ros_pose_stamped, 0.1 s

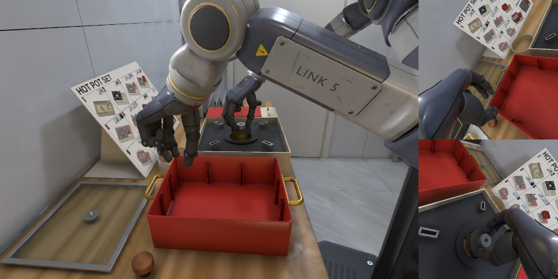R 403 69 111, 0 -2 -100, 70 72 -1, 31, tips 15 24 125, 23 69 125, 6 70 125, -10 40 64, -21 39 59. L 383 431 192, 0 0 -100, -97 26 0, 24, tips 15 -27 124, 24 -66 125, 7 -66 125, -10 -40 66, -21 -39 60. Base. Camera 161 735 399, 42 -80 -43, -89 -45 -5
right_pose: {position: {x: 0.4033, y: 0.0692, z: 0.1106}, orientation: {x: 0.377, y: 0.926, z: -0.007, w: 0.003}}
right_gripper: {position: 0.0307}
right_thumb: {thumb_x: 0.0150, thumb_y: 0.0239, thumb_z: 0.1246}
right_index: {index_x: 0.0235, index_y: 0.0692, index_z: 0.1249}
right_middle: {middle_x: 0.0064, middle_y: 0.0700, middle_z: 0.1253}
right_ring: {ring_x: -0.0100, ring_y: 0.0404, ring_z: 0.0636}
right_little: {little_x: -0.0212, little_y: 0.0391, little_z: 0.0586}
left_pose: {position: {x: 0.3827, y: 0.4309, z: 0.1921}, orientation: {x: 0.608, y: -0.794, z: 0.000, w: 0.000}}
left_gripper: {position: 0.0239}
left_thumb: {thumb_x: 0.0153, thumb_y: -0.0273, thumb_z: 0.1240}
left_index: {index_x: 0.0238, index_y: -0.0664, index_z: 0.1251}
left_middle: {middle_x: 0.0066, middle_y: -0.0661, middle_z: 0.1251}
left_ring: {ring_x: -0.0098, ring_y: -0.0404, ring_z: 0.0658}
left_little: {little_x: -0.0209, little_y: -0.0392, little_z: 0.0596}
base: {forward: 0.0000, left: 0.0000, turn_left: 0.000}

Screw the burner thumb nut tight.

right_pose: {position: {x: 0.4043, y: 0.0695, z: 0.1114}, orientation: {x: 0.181, y: 0.983, z: -0.004, w: 0.002}}
right_gripper: {position: 0.0308}
right_thumb: {thumb_x: 0.0154, thumb_y: 0.0240, thumb_z: 0.1239}
right_index: {index_x: 0.0235, index_y: 0.0689, index_z: 0.1249}
right_middle: {middle_x: 0.0064, middle_y: 0.0696, middle_z: 0.1253}
right_ring: {ring_x: -0.0100, ring_y: 0.0403, ring_z: 0.0650}
right_little: {little_x: -0.0211, little_y: 0.0392, little_z: 0.0595}
left_pose: {position: {x: 0.3828, y: 0.4310, z: 0.1922}, orientation: {x: 0.609, y: -0.794, z: 0.000, w: 0.000}}
left_gripper: {position: 0.0243}
left_thumb: {thumb_x: 0.0152, thumb_y: -0.0274, thumb_z: 0.1240}
left_index: {index_x: 0.0237, index_y: -0.0657, index_z: 0.1251}
left_ring: {ring_x: -0.0099, ring_y: -0.0403, ring_z: 0.0657}
left_little: {little_x: -0.0207, little_y: -0.0392, little_z: 0.0597}
